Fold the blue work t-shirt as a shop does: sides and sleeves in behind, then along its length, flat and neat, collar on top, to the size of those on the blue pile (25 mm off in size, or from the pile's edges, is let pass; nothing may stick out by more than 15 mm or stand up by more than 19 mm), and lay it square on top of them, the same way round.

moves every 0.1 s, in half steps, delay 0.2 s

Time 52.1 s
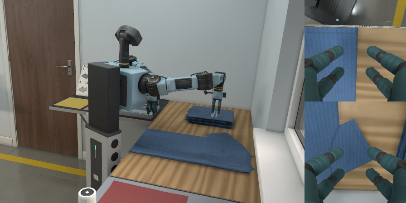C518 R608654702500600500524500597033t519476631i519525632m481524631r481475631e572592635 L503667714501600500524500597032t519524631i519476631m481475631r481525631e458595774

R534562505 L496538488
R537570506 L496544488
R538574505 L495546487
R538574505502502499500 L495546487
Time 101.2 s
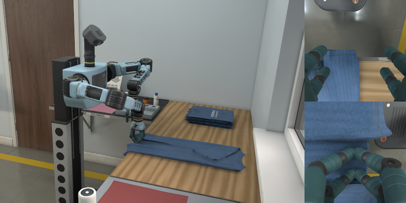C518 R483695657500600500403500526000t518494630i519504631m481504630r481495631e457610592 L472672692500600500526500596080t518548631i519452631m481452631r481548631e488597764

R499470498t500519489i500469478m500470479r500531478 L523500502500522500500t500497500i500503500m500502500r500497500
R497476495i500470479r500531479 L535502503500530500500t500494500i500508500m500508500r500492500
R497482490t500520488i500469477m500469478r500532477 L543504501500538500500t500498500i500501500m500502500r500499500
R496484479t500515492i500476484m500476485r500525484 L549504500500542500500t500496500i500505500m500506500r500494500
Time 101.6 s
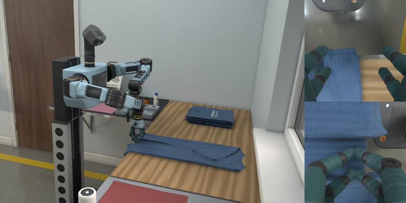C518 R482692657500600500403500526000t518494630i519504631m481505630r481495631e457609591 L474672692499600500533500594074t518546631i519455631m481455631r481544631e487598765

R495482469t500503498i500493495m500493495r500508495 L553504498499544498500t500499500i500501500m500500499r500499500
R496478457t500495501i500507500m500506500r500494500 L555504494499546498500t500496500i500506500m500506500r500494500
R501472448t500492501i500510500m500509500r500491500 L556504492501546497500t500499500i500501500m500501500r500499500
R505470444i500509501m500508501 L557504489501546497500t500496500i500506500m500506500r500493500
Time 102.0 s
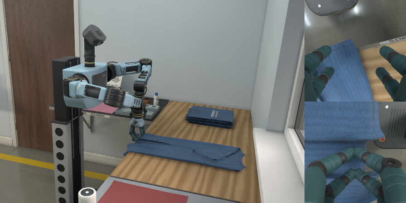C518 R482689654500600500403500526000t518494630i519504631m481505631r481495631e456607588 L482673692499600500554501584067t518542631i519459631m481459631r481540631e487598766

R511472443t500493501i500508501m500508501r500492501 L559504488501546497500t500499500i500500499m500501500r500499500e509496482
R519474445 L563504486500546500500t500496500i500506500m500506500r500494500
R525474447t500496500i500505500m500505500r500495500 L563504484500548500500i500501500m500501500r500500499
R533476450m500503500r500497500 L564504481499548498500t500496499i500506499m500506499r500494499
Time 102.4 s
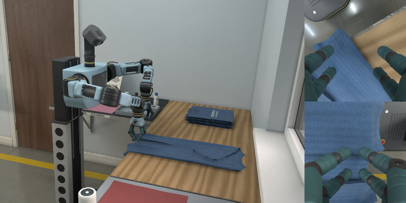C518 R483684645500600500403500526011t518486631i519513631m481514631r481486631e451604581 L492674690500600500574500567060t518539631i519463631m481463631r481536631e488599764

R538478452t500497500i500504500m500503500r500497500 L565504478499546498500t500497500i500501500m500501500r500499500
R545482452 L567504477499546498500t500496500i500506500m500506500r500494500
R552484456t500497500i500503500m500504500r500496500 L569504476499546498500i500501500m500501500r500499500
R560486459m500503500 L570504474499546498500t500496499i500506499m500506499r500494499
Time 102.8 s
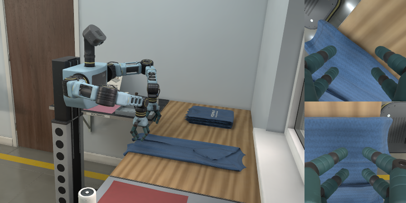C518 R488680637500600500403500526020t518482631i519518631m481518631r481482631e448602576 L504674687499600500590501544053t518535631i519466631m481466631r481533631e490599759

R565486460t500496500i500504500m500504500r500496500e510496511 L571504471499546498500t500497500i500501500m500501500r500499500e515506450
R573488463e513498518 L573504467499546498500t500497500i500506500m500506500r500495500
R579490465t500496500i500504500m500504500r500496500e520500526 L574504465499546498500t500498501i500501501m500501501r500500501
R585494468i500503500 L573504463499546498500t500496499i500506499m500506499r500494499
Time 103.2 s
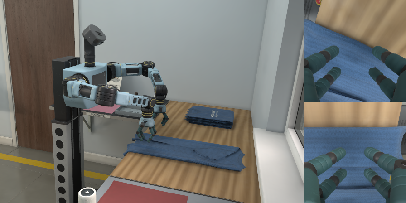C518 R498678629500600500403500526026t518478631i519521631m481522631r481478631e447602576 L516675683499600500598501518045t518531630i519470631m481470631r481529630e492601753

R587496472t500497500i500503500m500503500r500497500 L573502463499544498500t500498500i500501500m500501500r500500501
R580498477m500502500 L565502465499540498500t500497499i500505499m500505499r500495499
R571498482i500502500m500502500r500498500 L554502470499532498500t500501500i500500501m500500501r500500501
R552498487t500499500 L538502478501524497500t500500501i500499500m500498500r500501500
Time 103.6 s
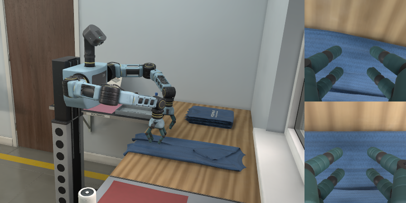C518 R510677624499600500403499526034t518475631i519525631m481525631r481475631e451602581 L527676677499600500600501495038t518528631i519473631m481474631r481526631e494603742

R535500494 L524500486500516496500
R519500497 L512498492i500498500m500498500
R506500499 L503498496499504498500
hold
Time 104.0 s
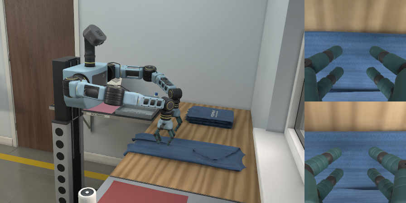C518 R523677620499600500403499526037t518473631i519527631m481527631r481473631e455604587 L536677672499600500597501476038t518528631i519474631m481473631r481526631e495605734

hold
hold
hold
B504500500
B510500500
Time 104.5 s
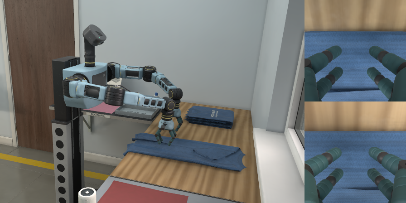C518 R524677620500600500403500526038t518473631i519527631m481527631r481473631e456605588 L537677671500600500597500474038t518527631i519473631m481473631r481527631e495605734

B517500500
B524500500
B531500499
L500500500 B536500499
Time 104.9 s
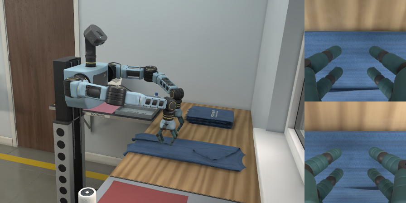C518 R527677619500600500403500526038t518473631i519527631m481527631r481473631e459605587 L540676671500600500597500474038t518527631i519473631m481473631r481527631e498605732

B541500500
B545499500
B549499499
B552500499
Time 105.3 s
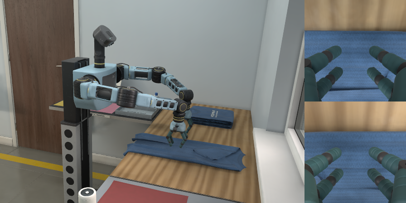C518 R539677616500600500403500526038t518473631i519527631m481527631r481473631e474605583 L553677667500600500596500474038t518527631i519473631m481473631r481527631e513605728

B554500499
B554499500
B554499500
B552500499
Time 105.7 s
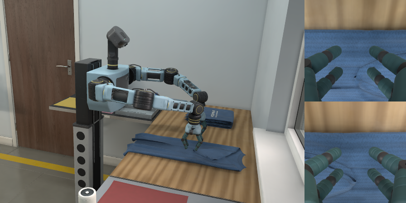C518 R562677609500600500404500526038t518473631i519527631m481527631r481473631e494605577 L576677660500600500596500473038t518527631i519473631m481473631r481527631e534605722

B550500499
B547500499
B543500500
B538500500
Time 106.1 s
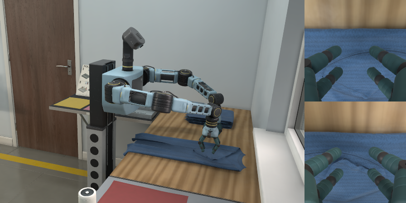C518 R581677603500600500404500526038t518473631i519527631m481527631r481473631e516605571 L595677654500600500596500473038t518527631i519473631m481473631r481527631e555605716

B533499500
B527499499
B520500500
B513500500
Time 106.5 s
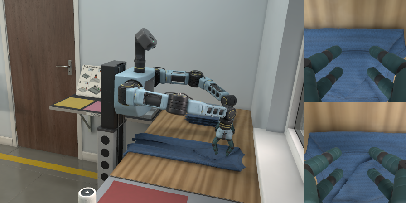C518 R600677598500600500404500526038t518473631i519527631m481527631r481473631e532605566 L614677649500600500596500473038t518527631i519473631m481473631r481527631e571605712

B506500500
hold
hold
R500502500 L503502501
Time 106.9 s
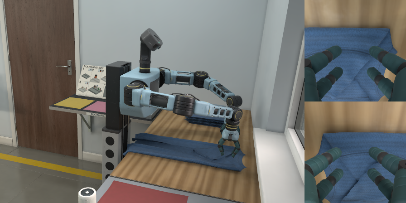C518 R606677596500600500404500527038t518473631i519527631m481527631r481473631e537604564 L620677647500600500596500473038t518527631i519473631m481473631r481527631e578605710

R509508500 L509508500
R518516500 L520516499
R522522500 L523522497
R524526499 L524530499
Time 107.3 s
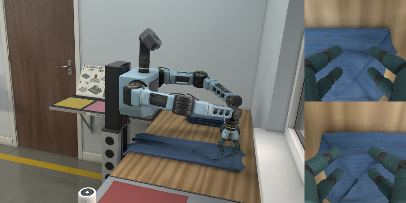C518 R606677596500600500404500527038t518473631i519527631m481527631r481473631e538605565 L620677647500600500596500473038t518527631i519473631m481473631r481527631e577606709

R522532500 L522534500
R520538499 L521540501
R516544501 L518544500
R512546501 L512546501
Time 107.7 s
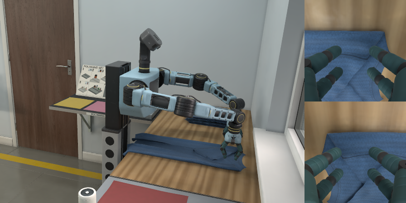C518 R610682596500600500404500527038t518473631i519527631m481527631r481473631e540609570 L624682647499600500596500473038t518527631i519473631m481473631r481527631e577609705

R507546501 L506546499
R502538499499502498500 L503538501
R498530501 L500528500
R497518499 L498518501
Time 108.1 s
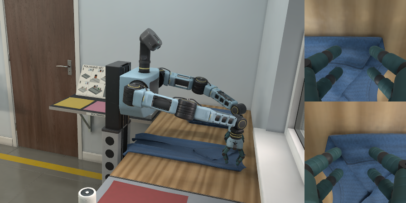C518 R613689596500600500404500526038t518473631i519527631m481527631r481473631e542614576 L627690647499600500596501473038t518527631i519473631m481473631r481527631e576614700

R496510500 L497510499
R496506500 L496506502
R496504500 L496506502
R498506501 L496506502
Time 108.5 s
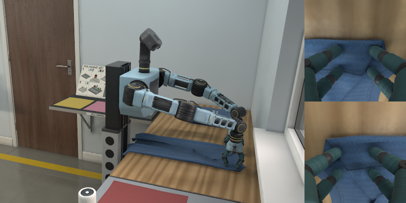C518 R613694596500600500404500527038t518473631i519527631m481527631r481473631e542616577 L628694647500600500596500473038t518527631i519473631m481473631r481527631e575617699

R498504501
hold
R496502500 L498502501
Lt500500499
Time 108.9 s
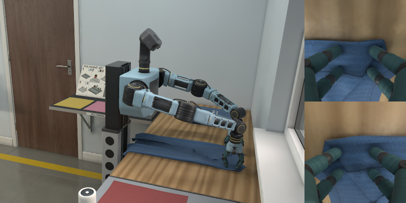C518 R614695596500600500404500527038t518473631i519527631m481527631r481473631e542617578 L628695647500600500596500473038t518527631i519473631m481473631r481527631e575617698

hold
hold
Ri500501500
Rm500501500 L496500502
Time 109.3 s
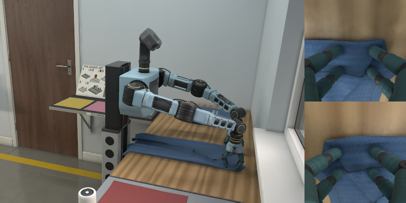C518 R613695596500600500404500527037t518473631i519527631m481527631r481473631e542617578 L628695646500600500596500473038t518527631i519473631m481473631r481527631e575617698

L495500503t500501501i500500501
R494502501 L493500504
R492500502i500501500 L492502502
R490500503t500502500i500497500m500497500r500505499 L492502502t500498500i500504500m500504500r500496500
R490500503t500506499i500492499m500492499r500510498 L492502502t500492498i500510497m500511497r500488497
Rt500511497i500484496m500484496r500518495 L492502502t500486496i500519494m500520494r500480494
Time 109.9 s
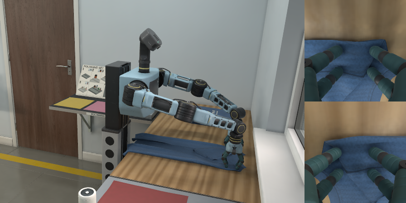C518 R613695596500600500404500527037t518473631i519526631m481526631r481473631e542617578 L627695647500600500596500473037t518528631i519474631m481473631r481527631e575617699

R492502502t500516495i500477492m500477492r500523492 L493502504t500483495i500524491m500524491r500476491
R494500501t500514496m500480493r500519493 L493500504t500486496i500520493m500520493r500481493
R492500502t500507499i500490497m500490497r500509497 Lt500493499i500509498m500508498r500492498
Rt500502501i500499501m500497500r500502501 L492498502t500498500i500502500m500505499r500495499
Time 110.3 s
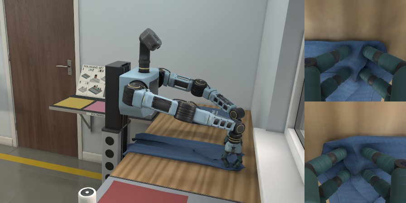C518 R612695596500600500404500527020t518480629i519517629m481517629r481484629e541617576 L626695647500600500596500473016t518518629i519486628m481486628r481514628e575617700

R492498502t500499502i500503503m500500502r500499502 L492498502t500502502i500496503m500499502r500501502
R492498502m500501501 L492500502t500505502i500490504m500493503r500507503
R492500502t500497502i500506503m500504502r500496502 L492500502t500506503i500488505m500491504r500509504
R492500502t500497502i500507503m500507503r500493503 L492500502t500503502i500491504m500494503r500506503
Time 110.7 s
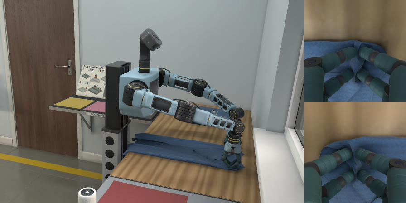C518 R611695596500600500404500527003t518488629i519507627m481509628r481492628e541616575 L626695647500600500596500473002t518512628i519494626m481491627r481509627e576617701

R492500502t500497502i500508503m500507503r500493503 L492500502t500503501i500496502r500502501
R492500502t501500500i500501501m500501501r500500501 L493500504t500496499i500506499m500506499r500492498
R491502500t500504499i500494499m500494499r500507498 L493500504t500491497i500515495m500514495r500484494
R491502500t500509497i500488496m500488496r500514495 L493500504t500484494i500523489m500523489r500476489
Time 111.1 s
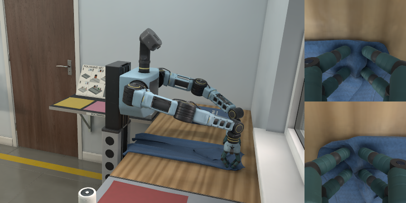C518 R611695597500600500404501527010t518485631i519512629m481512629r481487630e541616574 L625695647500600500596500473015t518517631i519486630m481485630r481516631e576617702

R491502500t500511495i500484493m500485493r500517492 L492500502t500483493i500524487m500524487r500476487
R492500502t500514494i500481491m500482491r500519491 L492500502t500485493i500521488m500524487r500476487e500494500
R492500502t500512495i500484492m500483492r500517492 L492500502i500520488m500523487r500477487
Rt500511496i500485493m500485493 Lt500486494i500519489m500522488r500478488
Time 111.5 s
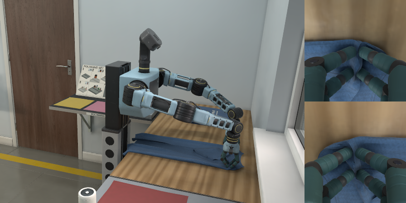C518 R610695597500600500404501527002t519489630i519507629m481508629r481492629e540616573 L624695648500600500596500473000t518511629i519494628m481491629r481509629e576617703

Rt500510496i500486493r500515493 Lt500487494m500521488r500479488
Ri500487494m500487493r500514493 L496500502i500518490m500520489r500479489
Rt500511495i500485492m500484492r500516491 Lt500485493i500521487m500524486r500476486
Rt500514493i500481489m500480489r500520488 Lt500482491i500525483m500528482r500472482
Rt500517492i500477486m500476486r500524485 Li500526482r500471481
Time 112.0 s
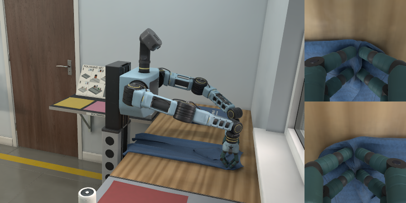C518 R609695597500600500404500527000t519490629i519506629m481507629r481493629e540615572 L623695648500600500596500473000t518511629i519494628m481491629r481508629e576615704

Rt500520489i500473482m500473482r500528481 Lt500481490m500529481
Rm500472481r500529481
Ri500472482
hold
Rt500520489
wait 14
R496494500 L496494502
R494488501 L495486503
R492478502 L492476502
R488468504 L487468502
R482460505 L482460505
R474454506m500472481 L477454507
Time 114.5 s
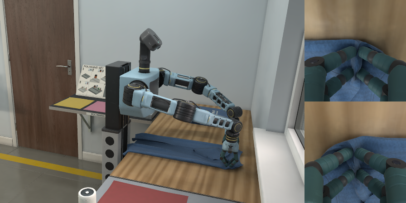C518 R608693597500600500404500527000t519490629i519506628m481507629r481493629e540614571 L623693648500600500596500473000t518511629i519494628m481491629r481508629e576614705

R468450507 L469452509
R464448509 L464448509
R461446511 L458446510
R456446511 L456444511e500466536
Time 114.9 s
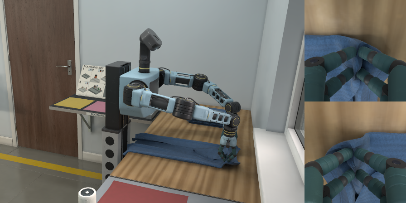C518 R605686598501600500404501527000t519490629i519506628m481507629r481493629e538610566 L619686649500600500596500473000t518511629i519494628m481491629r481508629e577610710

R454446510 L455446514
R456450511 L457452513
R466466508 L469466509
L480482505
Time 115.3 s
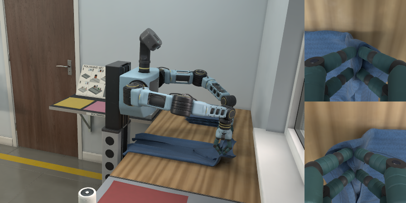C518 R598677600501600500404501527000t519490629i519506628m481507629r481493629e535604560 L612677651501600500596499473000t518511629i519494628m481491629r481508629e577605717

hold
R498498501
hold
hold
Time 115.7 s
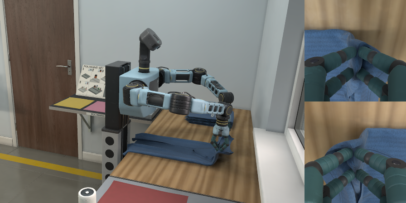C518 R595674601501600500404501527000t519490629i519506628m481507629r481493629e533601558 L609674652500600500596500473000t518511629i519494628m481491629r481508629e577602720

hold
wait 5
R494496501 L496494500499500498500
R480480505498500496500 L482480505500500496500
R464462509498500492500 L464462509498500492500
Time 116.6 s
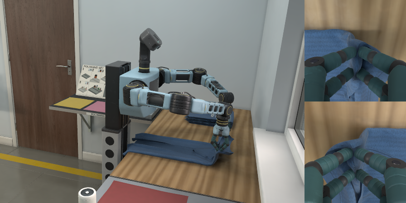C518 R595674601500600500404500527000t519490629i519506628m481507629r481493629e533601558 L609674652500600500596500473000t518511629i519494628m481491629r481508629e577602720

R448446513496500488500 L447446515496500488500
R438440515497500486500 L438438515495500485500e485462550
R434436516495500482500 L435436517495500482500e482460549
R432436516495500480500 L433436518495500480500e480462548
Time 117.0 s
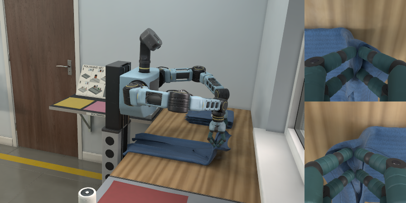C518 R589668603505600498404505527000t519490629i519506628m481507629r481493629e531598555 L604668653505600499596495473000t518511629i519494628m481492629r481507629e576599724

R430434517494500479500 L431434519495500478500e478464545
R429432520494500479500e462456479 L427434519495500478500e479466542
R427432519495500480500e464456482 L427432519495500480500e477466539
R427434519495500482500 L427434519495500482500
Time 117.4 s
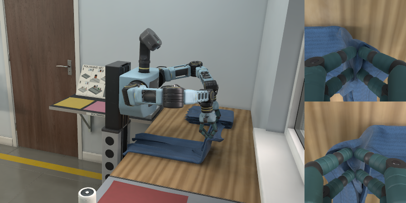C518 R579657606517598495405518527000t519490629i519506628m481507629r481493629e524591549 L593657656517598495595482474000t518511629i519495628m481492629r481507629e572593733

R429436518495500485500 L429434520496500484500
R430438517495500485500 L431438519496500484500
R435442517495500487500 L435442517497500486500
R441446516496500488500 L439446517498500487500
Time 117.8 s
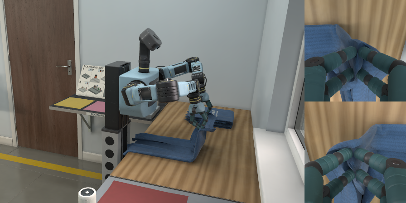C518 R567646609528596492408529526000t519490629i519506628m481507629r481493629e518584546 L581646660528596492592471474000t518511629i519495628m481492629r481507629e568587740

R449456515497500490500 L449456515497500490500
R461466511 L461464511
R476478505498500496500 L477478507500500496500
hold
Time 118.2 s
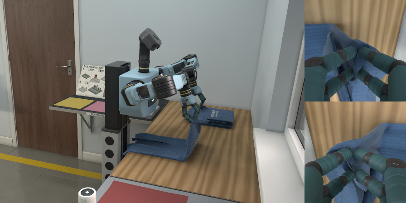C518 R558637612535593490410537525000t519490629i519506628m481507629r481493629e514579545 L572637662535593490590463475000t518511629i519495628m481492629r481507629e565583743

hold
R498498501
hold
hold
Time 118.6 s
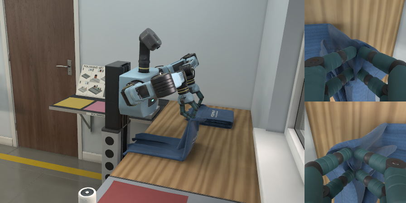C518 R556635612536593490411537525000t519490629i519506628m481507629r481493629e513578545 L570635663537593490589462475000t518511629i519495628m481492629r481507629e565582743

hold
hold
B499500500
B490500500
